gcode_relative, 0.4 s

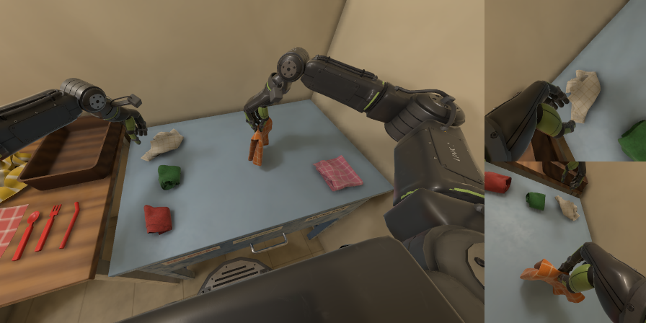R 516 -188 986, -11 -13 -99, 58 80 -17, 0, tips 16 37 124, 22 50 126, 7 50 125, -12 47 122, -28 49 109. L 630 225 943, -15 3 -99, -97 17 15, 37, tips 15 -20 124, 21 -73 125, 4 -73 125, -13 -74 122, -27 -75 110. Base. Head -15 52. Camera 97 -20 1375, 59 -16 -79, -26 -97 0

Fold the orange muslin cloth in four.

T1 G91 G1 X8.3 Y-47.8 Z2.2 A-0.8 B0.2 C-14.2 S0.0
T2 G91 G1 X0.0 Y0.0 Z0.0 A0.0 B0.0 C0.0 S36.7
